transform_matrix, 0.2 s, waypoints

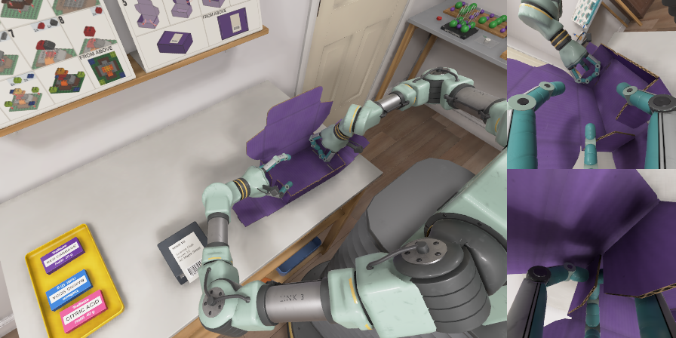R 501 -118 830, 39 0 -92, -1 100 0, 6, tips 0 -13 132, 8 7 132, -7 7 133. L 475 95 904, 1 -97 -24, -87 11 -48, 84, tips 0 49 147, 45 -25 147, -42 -27 147. Base. Camera 115 497 1624, 46 -37 -80, -60 -80 2
right matrix: -0.922 -0.008 0.387 0.501 -0.008 1.000 0.004 -0.118 -0.387 0.000 -0.922 0.830; gripper: 0.006; thumb: 0.000 -0.013 0.132; index: 0.008 0.007 0.132; middle: -0.007 0.007 0.133
left matrix: -0.496 -0.868 0.008 0.475 -0.215 0.114 -0.970 0.095 0.841 -0.483 -0.243 0.904; gripper: 0.084; thumb: 0.000 0.049 0.147; index: 0.045 -0.025 0.147; middle: -0.042 -0.027 0.147
base: 0.000 0.000 0.000

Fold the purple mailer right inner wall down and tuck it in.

right matrix: -0.922 -0.004 0.386 0.501 -0.004 1.000 0.002 -0.114 -0.386 0.000 -0.922 0.841; gripper: 0.032; thumb: 0.000 -0.028 0.133; index: 0.022 0.013 0.132; middle: -0.022 0.014 0.133
left matrix: -0.505 -0.863 0.007 0.472 -0.213 0.117 -0.970 0.095 0.836 -0.491 -0.243 0.894; gripper: 0.092; thumb: 0.000 0.057 0.147; middle: -0.049 -0.025 0.147
